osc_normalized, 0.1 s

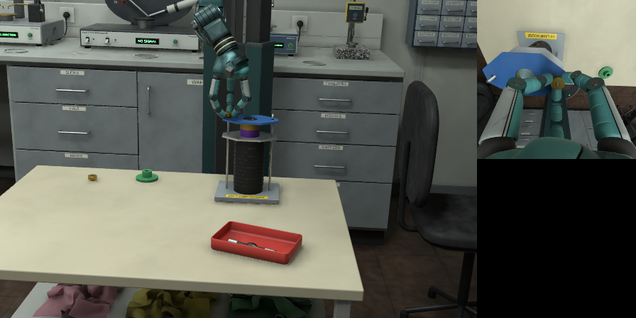R 457 276 230, 0 0 -100, -6 -100 0, 18, tips 0 -16 152, 16 9 153, -15 9 152. Base. Camera 1869 1030 602, -85 -43 -30, -46 89 3

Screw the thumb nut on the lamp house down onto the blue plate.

[0.000, 0.000, 0.000, -0.001, -0.001, -0.228, 0.97, 0.000, -0.006, 0.004, 0.000, 0.000, 0.000, 0.000, 0.000, 0.000, 0.000, 0.000, 0.000]
